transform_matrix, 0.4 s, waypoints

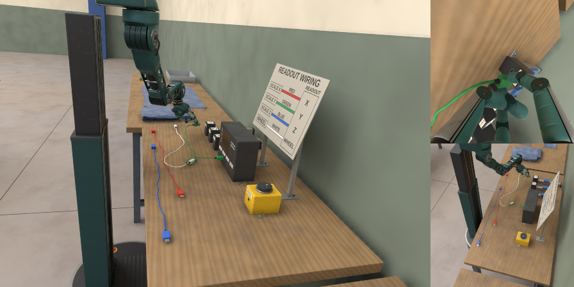R 382 433 73, 70 0 -71, 71 1 70, 28, tips 0 29 106, 16 9 153, -16 9 154. Base. Camera 84 -1224 620, 24 90 -37, 97 -22 9
matrix: -0.006 0.710 0.705 0.382 1.000 0.008 0.000 0.433 -0.005 0.705 -0.710 0.073; gripper: 0.028; thumb: 0.000 0.029 0.106; index: 0.016 0.009 0.153; middle: -0.016 0.009 0.154
base: 0.000 0.000 0.000

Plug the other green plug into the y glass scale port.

matrix: 0.019 0.797 0.604 0.404 1.000 -0.009 -0.020 0.434 -0.010 0.604 -0.797 0.049; gripper: 0.014; thumb: 0.000 0.029 0.107; index: -0.003 -0.002 0.142; middle: 0.004 -0.002 0.142
